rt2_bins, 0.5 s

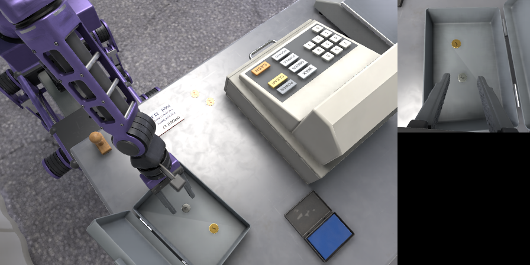R 643 52 74, 51 2 -86, 4 -100 1, 47. Camera 728 27 766, -27 23 -94, 61 79 1

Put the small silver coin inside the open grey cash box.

0 93 124 198 129 128 128 2
